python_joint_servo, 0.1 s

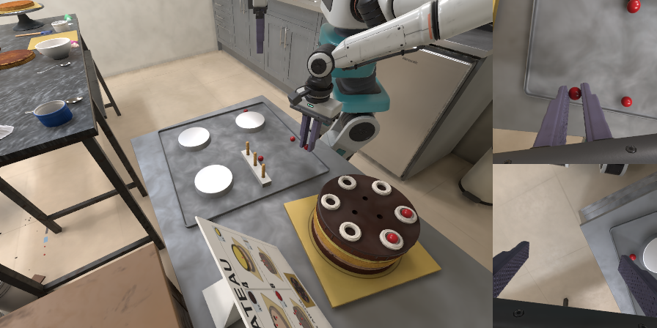R joints 95 16 -79 105 -82 100 -90, 373 -15 218, 0 0 -100, 0 100 0, 128. L joints 48 115 -76 139 -98 60 77, 211 423 63, 1 -1 -100, 76 -65 1, 18. Torso joints 355. Base. Camera 332 985 545, 9 -70 -71, -100 -8 -5
right.servo_j([1.658, 0.286, -1.384, 1.832, -1.433, 1.752, -1.575])
right.gripper.move(0.128)
left.servo_j([0.834, 2.009, -1.325, 2.422, -1.704, 1.056, 1.351])
left.gripper.move(0.018)
torso.move(0.355)
base.move(0.000, 0.000, 0.000)

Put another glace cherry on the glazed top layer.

left.servo_j([0.907, 2.066, -1.251, 2.444, -1.582, 1.156, 1.295])
left.gripper.move(0.017)
